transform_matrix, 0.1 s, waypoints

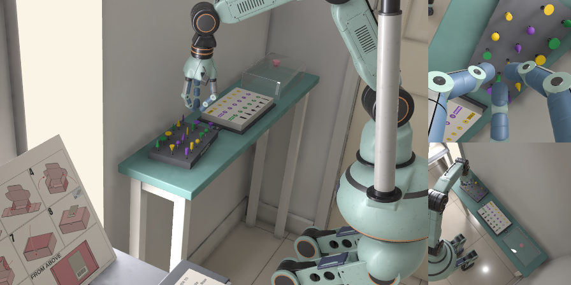R 424 260 151, 0 0 -100, 99 12 0, 12, tips 0 -14 147, 12 7 147, -12 7 147. Base. Camera -288 1576 872, 39 -78 -49, -87 -48 9
matrix: -0.122 0.992 0.001 0.424 0.992 0.122 0.005 0.260 0.004 0.001 -1.000 0.151; gripper: 0.012; thumb: 0.000 -0.014 0.147; index: 0.012 0.007 0.147; middle: -0.012 0.007 0.147
base: 0.000 0.000 0.000

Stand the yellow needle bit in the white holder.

matrix: -0.123 0.992 0.001 0.446 0.992 0.123 0.006 0.246 0.006 0.002 -1.000 0.113; thumb: 0.000 -0.014 0.146; index: 0.012 0.007 0.146; middle: -0.012 0.007 0.146
